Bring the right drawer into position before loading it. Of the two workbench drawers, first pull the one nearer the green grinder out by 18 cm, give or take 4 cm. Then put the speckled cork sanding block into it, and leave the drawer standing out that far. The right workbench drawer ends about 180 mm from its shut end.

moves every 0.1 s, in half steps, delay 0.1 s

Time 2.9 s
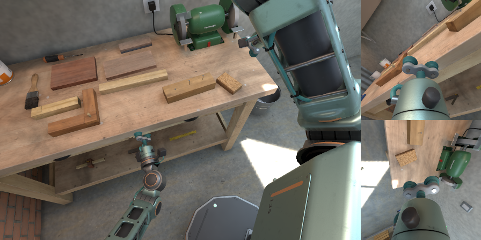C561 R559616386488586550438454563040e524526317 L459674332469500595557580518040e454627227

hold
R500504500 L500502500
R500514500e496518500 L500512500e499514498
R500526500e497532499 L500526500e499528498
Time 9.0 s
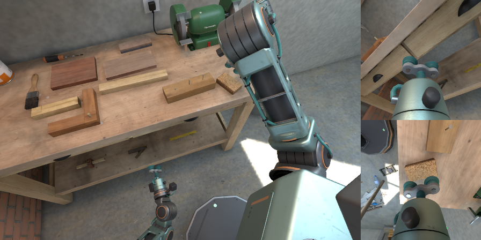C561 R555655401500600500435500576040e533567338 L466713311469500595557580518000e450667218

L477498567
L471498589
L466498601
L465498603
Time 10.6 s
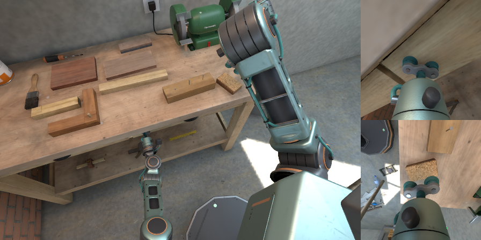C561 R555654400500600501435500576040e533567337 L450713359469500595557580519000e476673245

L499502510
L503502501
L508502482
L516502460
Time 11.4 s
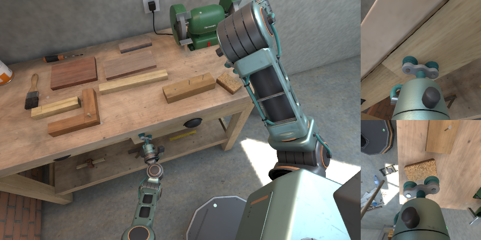C561 R554654400500600500435500576040e533567337 L453713347469500595557580519000e463668237

R504502502 L525502432e468496456
L526502429e471498459
L528502426
L528502426
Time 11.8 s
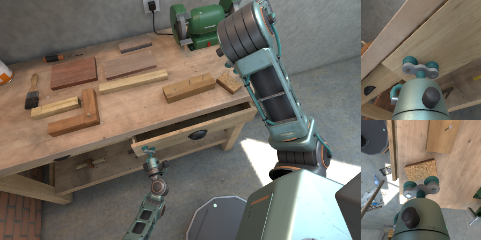C561 R554655401500600500435500576040e533567337 L459713331469500595556581519000e455666228

L524502435
L519502449
L515502466
L511502480
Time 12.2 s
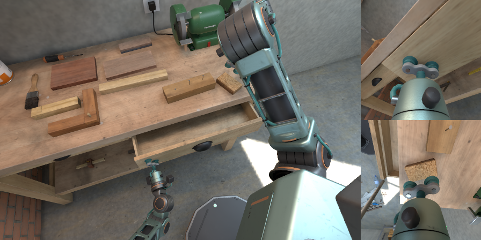C561 R555654400500600500435500576040e533567337 L463713317469500595556581519000e451666221

L507502489
hold
hold
R500514500 L505502497501500497530
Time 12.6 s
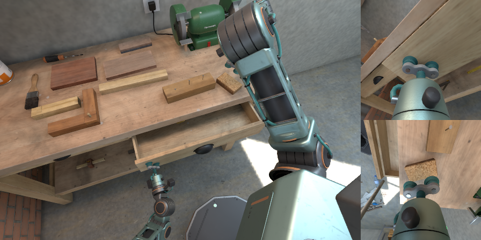C561 R555654400500600500435500576040e533567337 L464713315469500595556581519000e451666220

R499532503498498501500
R501556502e486532527
R502572503500498500460e479542531 L504502495
R501572502e483542531 L505500481498500497500
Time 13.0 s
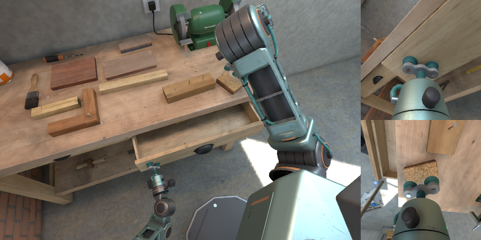C561 R555661401500600499434500575040e531571341 L465713314469500595556580519040e451666220

R500558500e489534525 L509500464494500497500
R501542497 L509498460483500494500
R501532497 L505496465471500489500
R500524500 L505498469465502488500
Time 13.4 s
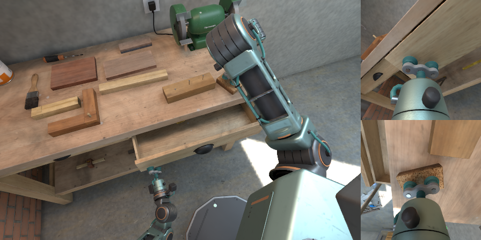C561 R555674401500600500434500575000e528578346 L466713308469507595559580514040e448663217

R500518500 L504498472463502489500
R500512500 L503498470462500487500
L504496475463500489500
L502498480472502491500
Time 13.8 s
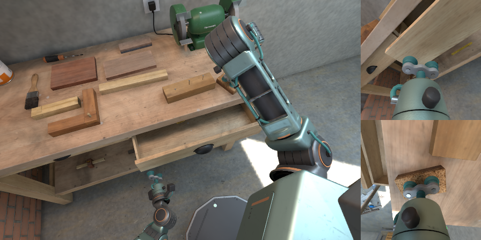C561 R555677401500600500434500575000e528580347 L467713302471534590566575493040e441646213

L499498487480500493500
R501504502 L499500494488500495500
R501492502
R501472502
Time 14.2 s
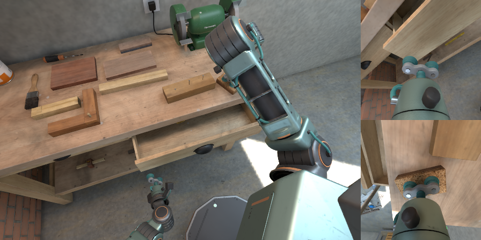C561 R555677401500600500434500575000e528580347 L467712298473548583569570482040e439637210

R500450500
R499440498
R500442500
R501460502e508482486
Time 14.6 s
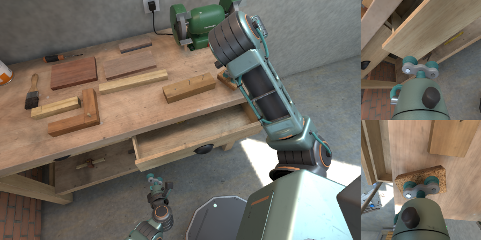C561 R555668401500600500434500575000e530574343 L467712298473549583569570482040e439636210

R501476502e503492494
R501488502
hold
R500500500
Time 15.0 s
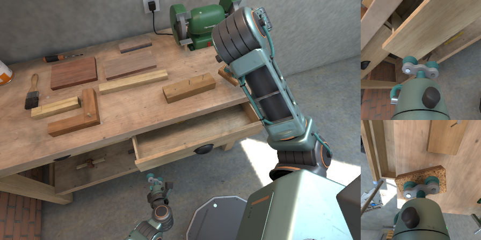C561 R555662401500600500434500575000e531571341 L467712298473549583569570481040e438636210

hold
hold
hold
Re513490499
Re536470498
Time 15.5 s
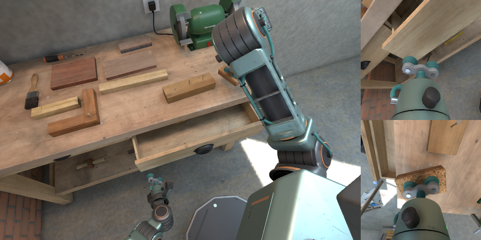C561 R555662401500600500434500575000e531571341 L467712298473549583569570481040e439636210

Re553458495
Re560456495
R500498500e561462497
Re563466500
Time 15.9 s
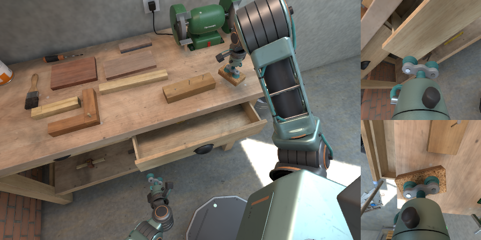C561 R555662401500600500434500575000e541564340 L467712298473549583569570481040e438636210

R498500497500496500500e550476499
R493500488500490500500e513488490
R485500474500482500500e482496481
R473500458500472500500
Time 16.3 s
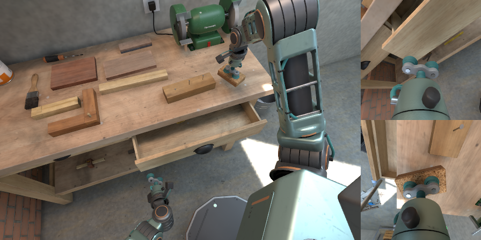C561 R554662399500600499430500572000e550559339 L467712298473549583569570481040e438636210

R468502449500466500500
R466502446500464500500
R465502444500464500500
R467502443500464500500
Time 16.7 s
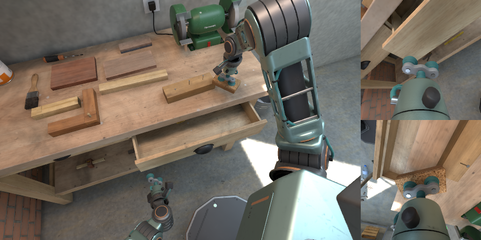C561 R547662388500600500415500552000e543557332 L467712298473549583569570481040e438636210

R465502444500462500500
R466502446500462500500
R465502444498462501500
R468502445498464501500
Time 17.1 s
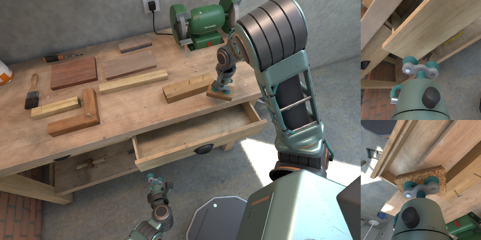C561 R539663376500600500403500526000e537556321 L467712298473549583569570481040e438636210

R468502445500462500500
R465502444500462500500
R465502444500462500500
R465502444498462501500
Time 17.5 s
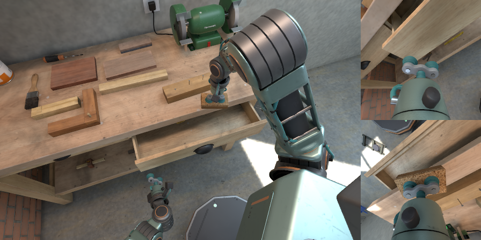C561 R532663364500600500400500498000e533555311 L467712298473549583569570481040e439636210

R468510445498464501500
R470528448500466500500
R474554460500472500500e482512506
R484582477498484501500e476526546 L500500500
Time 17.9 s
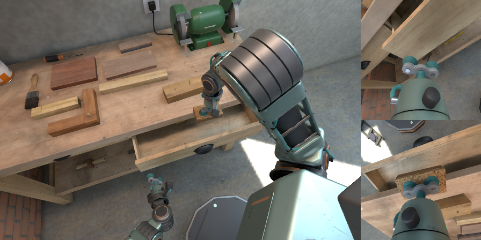C561 R525668353500600500404500472000e528557301 L467712298473549583569570482040e438636210

R494600494e457548565
R500610500
R500608500
R499608498
